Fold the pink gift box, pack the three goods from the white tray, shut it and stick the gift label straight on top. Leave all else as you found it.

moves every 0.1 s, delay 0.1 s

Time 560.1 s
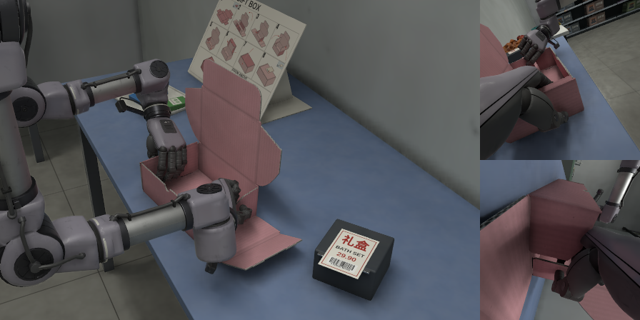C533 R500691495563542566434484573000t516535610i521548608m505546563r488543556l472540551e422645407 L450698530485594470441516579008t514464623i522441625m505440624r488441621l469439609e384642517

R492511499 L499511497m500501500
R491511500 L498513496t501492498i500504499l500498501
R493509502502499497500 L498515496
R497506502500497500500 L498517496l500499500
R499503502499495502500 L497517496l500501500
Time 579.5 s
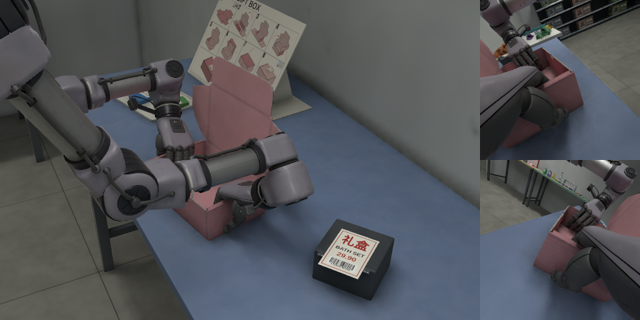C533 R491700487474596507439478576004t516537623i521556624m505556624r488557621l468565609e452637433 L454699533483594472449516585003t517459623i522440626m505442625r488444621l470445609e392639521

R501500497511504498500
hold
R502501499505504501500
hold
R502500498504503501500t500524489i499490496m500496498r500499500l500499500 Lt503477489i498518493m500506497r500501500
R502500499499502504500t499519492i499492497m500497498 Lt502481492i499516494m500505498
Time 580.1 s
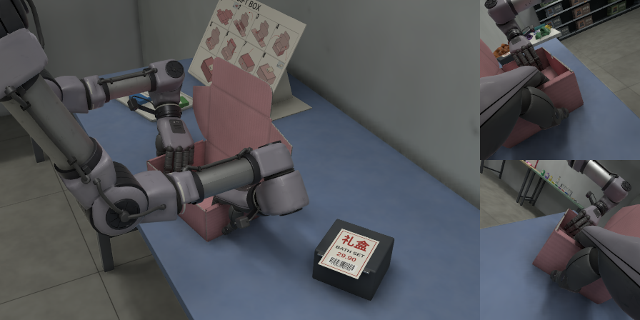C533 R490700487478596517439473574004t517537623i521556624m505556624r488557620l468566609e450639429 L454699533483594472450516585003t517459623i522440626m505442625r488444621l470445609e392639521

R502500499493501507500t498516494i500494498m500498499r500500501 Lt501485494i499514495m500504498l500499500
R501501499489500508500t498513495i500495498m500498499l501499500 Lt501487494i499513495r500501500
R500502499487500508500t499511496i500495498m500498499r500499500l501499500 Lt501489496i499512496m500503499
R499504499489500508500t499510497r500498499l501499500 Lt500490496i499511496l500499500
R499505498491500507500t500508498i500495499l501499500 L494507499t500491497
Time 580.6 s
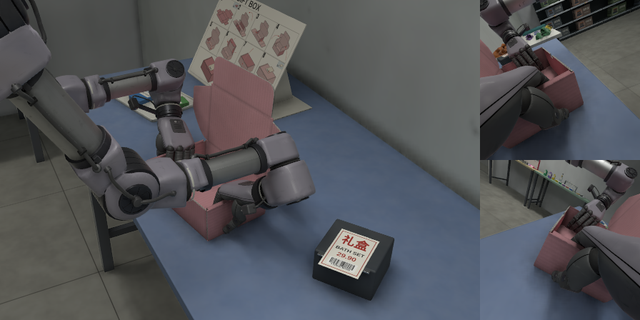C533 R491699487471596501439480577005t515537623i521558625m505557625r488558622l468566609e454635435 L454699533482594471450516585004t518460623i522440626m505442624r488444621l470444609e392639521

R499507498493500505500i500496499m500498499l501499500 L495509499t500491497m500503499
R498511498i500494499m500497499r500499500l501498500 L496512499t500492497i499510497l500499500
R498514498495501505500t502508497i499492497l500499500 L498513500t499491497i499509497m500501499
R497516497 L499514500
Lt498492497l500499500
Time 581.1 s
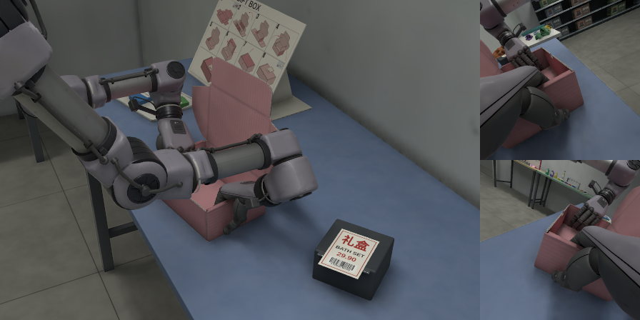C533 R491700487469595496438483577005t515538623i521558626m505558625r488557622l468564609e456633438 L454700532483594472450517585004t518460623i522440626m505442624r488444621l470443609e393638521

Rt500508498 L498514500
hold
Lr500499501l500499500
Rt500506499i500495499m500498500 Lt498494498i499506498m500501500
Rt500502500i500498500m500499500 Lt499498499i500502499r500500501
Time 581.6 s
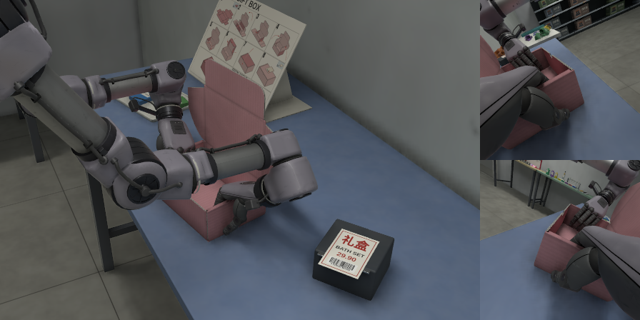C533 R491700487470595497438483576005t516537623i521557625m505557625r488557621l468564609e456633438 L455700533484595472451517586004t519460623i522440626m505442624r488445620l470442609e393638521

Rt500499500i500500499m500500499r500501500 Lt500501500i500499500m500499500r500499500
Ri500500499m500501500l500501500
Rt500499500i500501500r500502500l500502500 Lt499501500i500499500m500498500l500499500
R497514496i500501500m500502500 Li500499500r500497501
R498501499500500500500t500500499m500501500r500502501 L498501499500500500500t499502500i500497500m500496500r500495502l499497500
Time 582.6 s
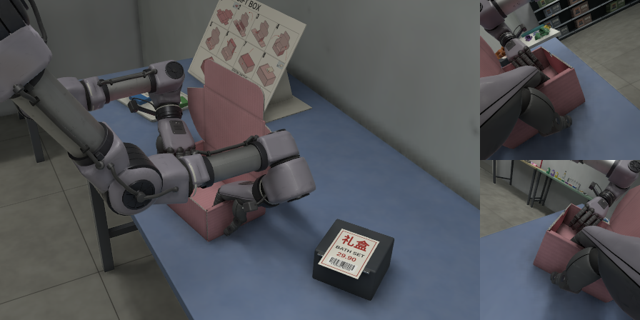C533 R491700487472596499437482576009t516535623i521559625m505558624r488558621l468565609e455635437 L455700533486595474451517586031t516475624i523430626m505429625r487433621l467431610e392639521

R497502499 Lr500497500
Rt501502499i500501499m500501500r500501500l500501500 Lt500502500r500501500
R498498499t501499500i500505500m500505501r500505500l499504500 L499498500t499505500i500498501m500498501r500499500l499497500
R498493499t501492501i501510500m500510501r499509500l498508500 L499493500t499506500r500498500
R498490500t500486501i501512500m500512500r499510500l498510500 L499489500t500503500m500498500
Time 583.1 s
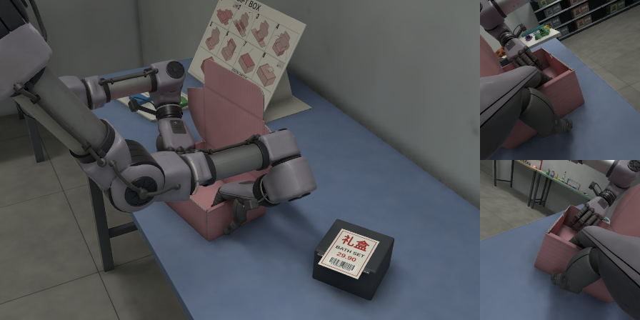C533 R490699487470595497437482576010t516534623i522560625m505560625r488559621l468565609e455634437 L455699533485595473451517586037t515479624i523427625m505427625r487428622l466427609e392639521

R499489500t499486501i501511500m500511500r499511501l498509500 L500488500t501500500
R500492500t499492500r499508501l499504500 L500492500t500499500
hold
Rt500499500r500502500
hold
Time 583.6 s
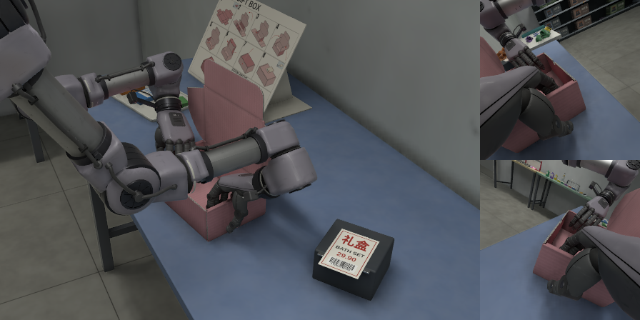C533 R490695487469595497438482576039t515520624i523574625m505574625r487574622l466575609e454635437 L454695533484595473451517586041t515481624i523426626m505425625r487425622l466425609e391639520

hold
hold
L501501500
R501501501 L502501500
L502501500
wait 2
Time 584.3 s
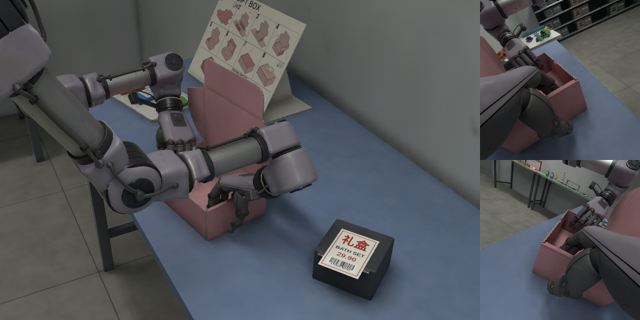C533 R490695487470595497438482576040t515519624i523574625m505574625r487574622l466575609e454634437 L455695533484595473451517586041t515481624i523426626m505425625r487425622l466425609e392639520

R499487498502501501500t500499500i500501500m500501500r500501500 L497489499499493498500
R499474496505503501500t500496500i500504500m500505500r500505500l499504500 L495476498497487495500t500503500i500496500m500497500r500496500l499496500
R498470494509504500500t500492500i501508500m500508500r499508500l498507500 L492471497497488491500t500507500i501493500m500493500r499493500l499493500
R497469494513504498500t500490500i501510500m500510500r499510500l498510500 L493469498499491486500t500510500i501490500m500490500r499490500l498492500
R498468494515504496500t500489500i501511500m500511500r499511500l498510500 L493470499500493484500t500511500i501489500m500489500r499489500l498491500
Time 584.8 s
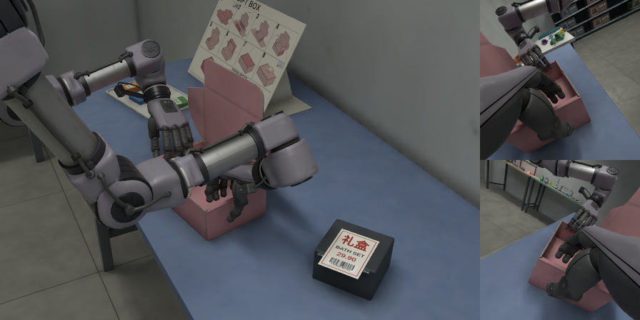C533 R490684486470595508441475577051t515514624i523580625m505580625r486580622l465581609e451637431 L454685532499595469441524577050t515485624i523421626m505420625r486420622l465419609e381642519

R500470492514506496500t500489500i501511500m500511500r499511500l498509499 L490474502499495486500t500510500i501490500m500491500r499491500
R505472488509510497500t500488500i501511500m500511500r499511500l498508498 L480490510498497492500
R511474483504514498500t500488500i501510500m500511500r499510500l498508497 L471508518498498498500l500498500
R515474480502517499500t500489500i501507501m500511500r499509500l498508496 L465518524497498503500m500499500l500498499
R516475478500517500500t500490499i501508500m500510500r499508500l498508496 L462521526497498505500
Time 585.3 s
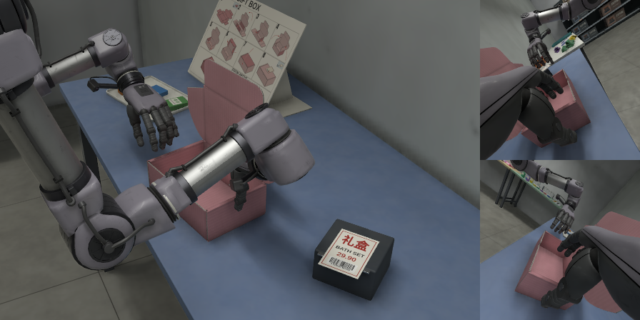C533 R493668480480594528453466581087t515496624i525598625m505598625r485598622l462596606e447641413 L444679537515594468440534572072t515497624i524409626m505410625r485410622l463410609e360643525

R517476478500518500500i501506499r499507500 L462520528497498505500
R517476479500518500500 L461517530498497505500
R516476478499518499500 L460513531499496505500
R517476478499518499500 L460509532499495505500
R517476479500518499500 L461506534499495505500
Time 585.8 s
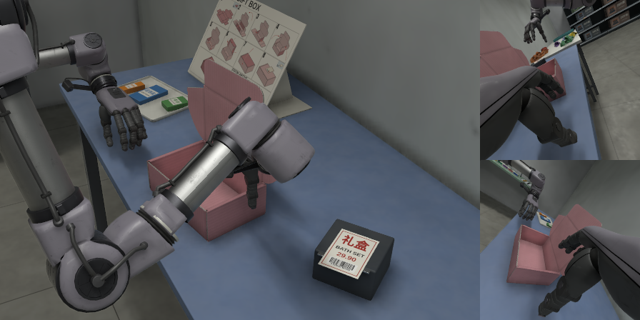C533 R503655468491594532482467593096t515488623i526605625m505606625r484606622l460602603e450638389 L422688552509593465433532567073t515497624i524409626m505410625r485410622l464413610e342634541

R517475479500518499500 L461505536500494505500
R516475478499518499500 L462502536500494505500
R516476479499518499500 L463500535501494505500
R517476479499518499500 L465497536502493505500
R517476479499518499500 L466494537502493504500
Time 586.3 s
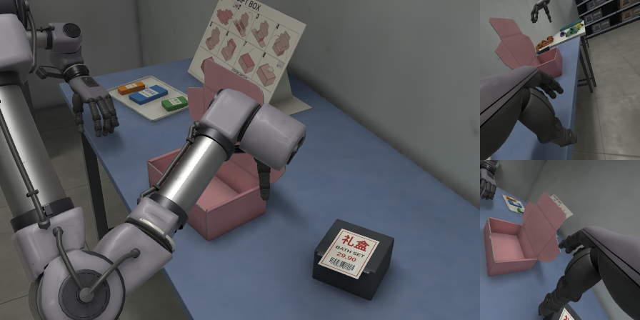C533 R512641457504595532514468594096t515488623i526605625m505606625r484606622l460602603e454625365 L401689572504594465423525558073t515497624i524409626m505410625r485410622l464413610e329620555

R517476479499518499500 L468491538502493503500
R515478482500516500500 L470489538503493503500
R509486489500510500500 L471485540504493504500
R503496496 L473483540504493504500
L473480542505493503500
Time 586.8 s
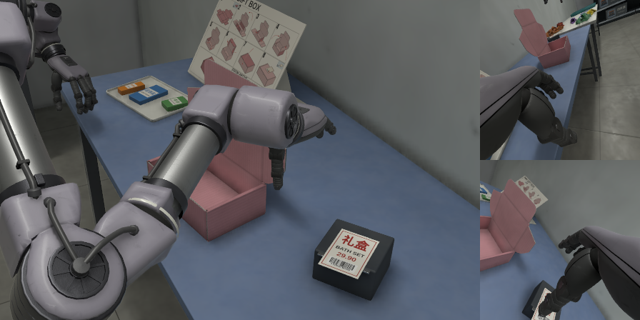C533 R520631448512595529537469587096t515488623i526605625m505606625r484606622l460602603e459604347 L384683593502596471414517548073t515497624i524409626m505410625r485410622l464413610e321603566

L475480540506492502500
L478478539506492502500
L480476540506493503500
L483473540507493502500
L485471539507493502500
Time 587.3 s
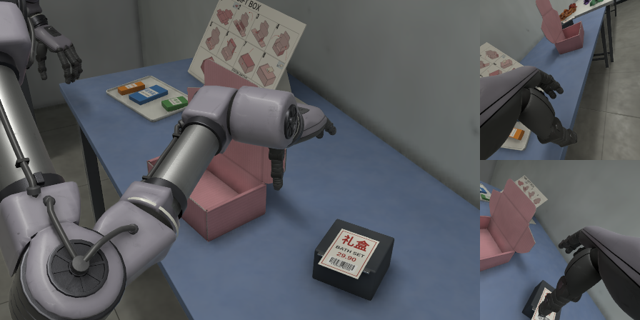C533 R520631448512595529537469587096t515488623i526605625m505606625r484606622l460602603e460603347 L371671615501598482407508537073t515497624i524409626m505410625r485410622l464413610e319585575

L488469539508494502500
L491468539508494501500
L491467538509494501500
L492469535508494501500
L495481522505497501500
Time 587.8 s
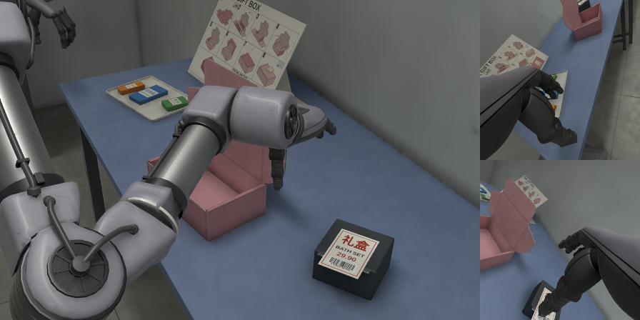C533 R520631448512595529537469587096t515488623i526605625m505606625r484606622l460602603e460603347 L365653637500600497403501526073t515497624i524409626m505410625r485410622l464413610e322567581

L499494507
L500500500
hold
hold
hold
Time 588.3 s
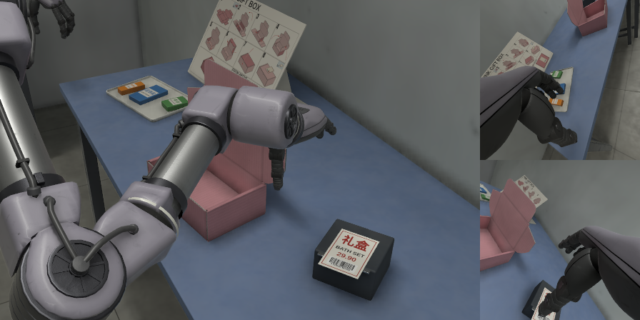C533 R520631448512595529537469588096t515488623i526605625m505606625r484606622l460602603e460603347 L364650641500600500403500524073t515497624i524409626m505410625r485410622l464413610e323565581

hold
hold
L501500500
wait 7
B499501497
B495504489
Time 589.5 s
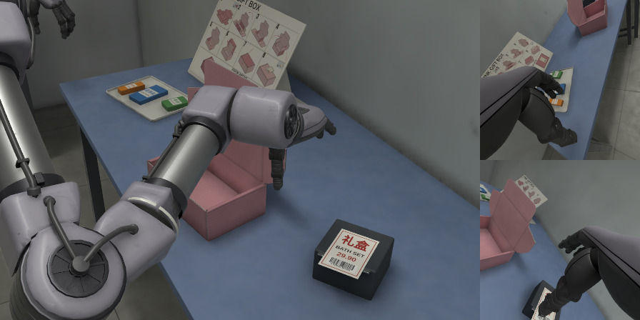C533 R520631448512595528537469587096t515488623i526605625m505606625r484606622l460602603e460603347 L365650641500600500403500524073t515497624i524409626m505410625r485410622l464413610e323565581

L499500500 B489509476
B483515462
B477521450
B473525440
B470527434
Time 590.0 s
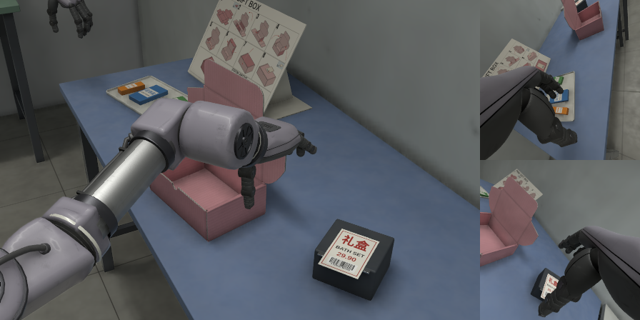C533 R507631433516595527548469582096t515488623i526605625m505606625r484606622l460602603e438603341 L378650644500600500407500537073t515497624i524409626m505410625r485410622l464413610e328565589

B469529429
B468530426
R500500501 B467531425
B469529429
B471527434
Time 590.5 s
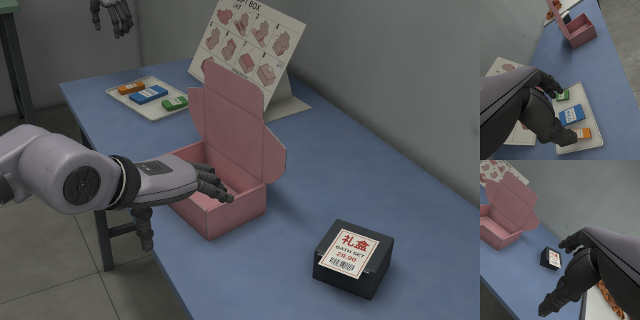C533 R474631407522595522569469566096t515488623i526605625m505606625r484606622l460602603e384603336 L407650645499600500420499561073t515497624i524409626m505410625r485410622l464413610e344565605

L501500500500500499500 B475524441
B480518453
B484514464
B490508478
L501500500 B496503491
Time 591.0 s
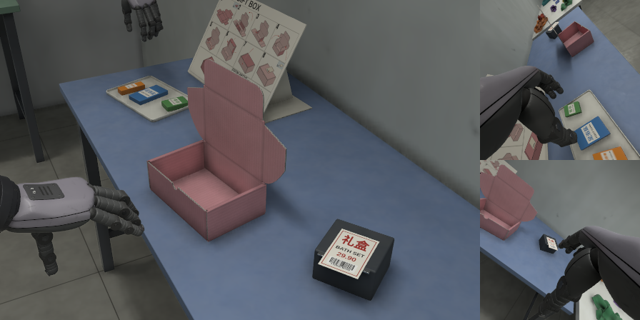C533 R449631395526595517580469552096t515488623i526605625m505606625r484606622l460602603e344603343 L427650641500600500433500574073t515497624i524409626m505410625r485410622l464413610e359564614

hold
hold
hold
hold
hold
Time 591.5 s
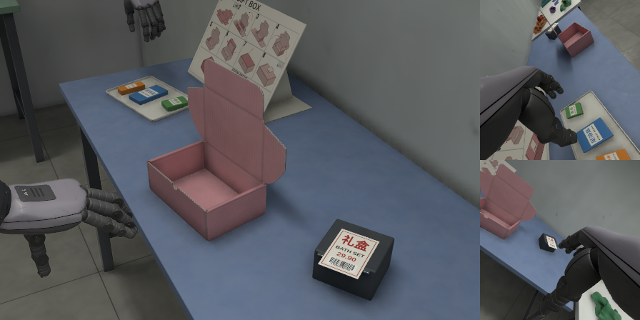C533 R448631394526595517580469551096t515488623i526605625m505606625r484606622l460602603e341603344 L428650640500600500434500575073t515497624i524409626m505410625r485410622l464413610e360565615

hold
R500504500e500504500 L500504500e500504500
R500510500e500510500 L500510500e500510500
R500517500e500518500 L500517500e500518500
R500523500e499525502 L500523500e498527500
R500527500e499529505 L500527500e497533499
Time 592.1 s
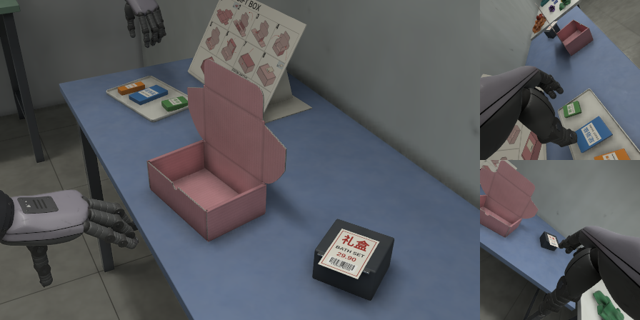C533 R448636394526595517580469551096t515488623i526605625m505606625r484606622l460602603e341608344 L428656640500600500434500575073t515497624i524409626m505410625r485410622l464413610e360569615

R500524500e499524503 L500524500e498527500
R500520500e500520500 L500520500e500520500
R500519500e500519499 L501519500e500519500
R500519500e500519499 L501519500e500520500
R500520500e500520500 L500520500e500521500
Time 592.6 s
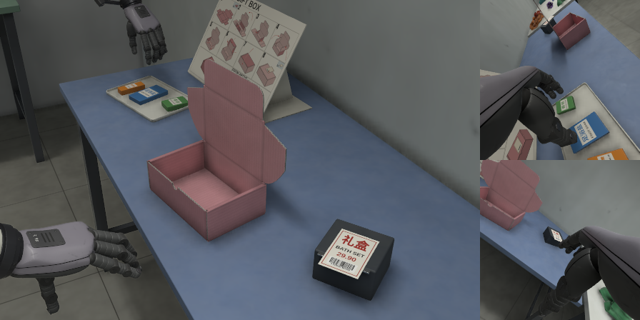C533 R448649394526595517580469551096t515488623i526605625m505606625r484606622l460602603e340621345 L428668640500600500434500575073t515497624i524409626m505410625r485410622l464413610e359583614

R500521500e500521500 L500521500e500521500
R500520500e500520500 L500520501e500520500
R500519500e500519499 L500519500e501518500
R500517500e501516497 L500517500e502514501
R500511500e502509494 L500511500e504505501
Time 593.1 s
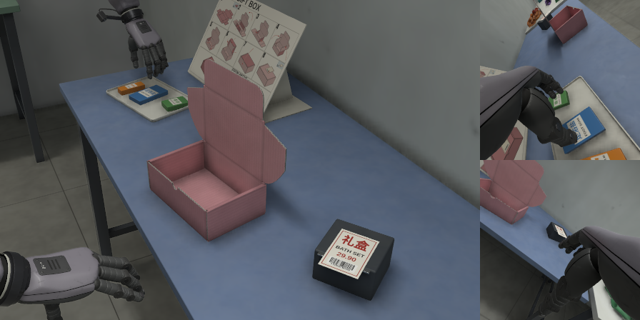C533 R448660394526595517580469551096t515488623i526605625m505606625r484606622l460602603e341632345 L428679640500600500434500575073t515497624i524409626m505410625r485410622l464413610e359594614

hold
hold
hold
hold
hold
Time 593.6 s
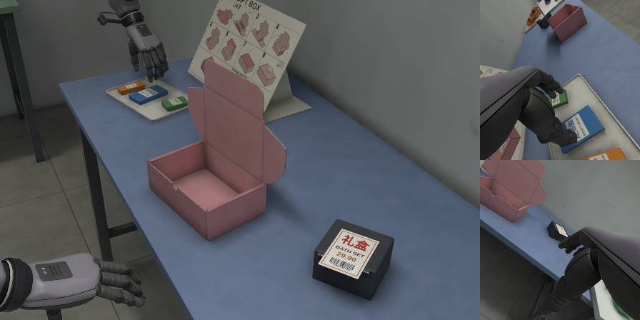C533 R448661394526595517580469551096t515488623i526605625m505606625r484606622l460602603e341634344 L428681640500600500434500575073t515497624i524409626m505410625r485410622l464413610e360595615

L498512503500498500500t500501500i500499500m500498500r500498500l499495498
L496524505500497500500
L494529504500497500500
L496525503500497500500
L499521503
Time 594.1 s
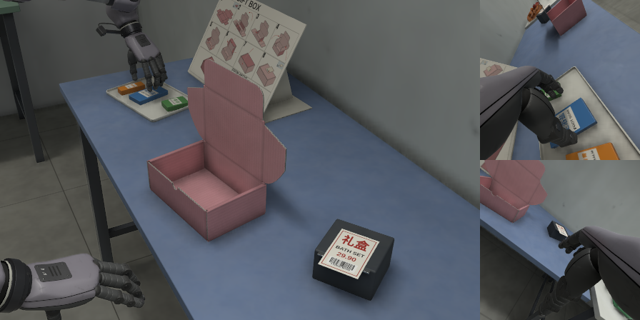C533 R448662394526595517580469551096t515488623i526605625m505606625r484606622l460602603e341634344 L426690642500600500431500572075t515498624i525408626m505408625r485408622l463412609e358607613

L499519502501499500500
L499518500
L500515500
L501509500
L500503500500500500500
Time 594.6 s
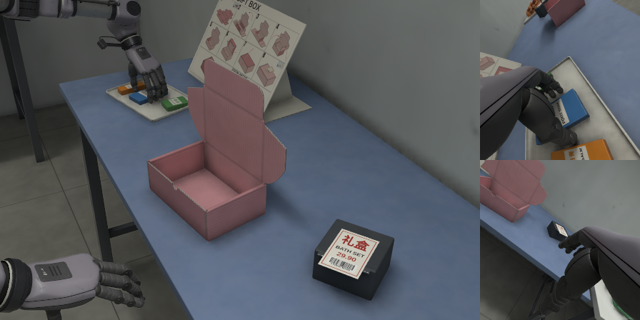C533 R448662394526595517580469551096t515488623i526605625m505606625r484606622l460602603e341634344 L426700642500600500430500571075t515498624i525408626m505408625r485408622l463412609e359618610

hold
hold
Lt500499500m500502500r500502500l500501500
Lt500495500i500503499m500505500r500505500l501504500
Ll501503500
Lt500495500i500503500m500505500r500505500l500500499
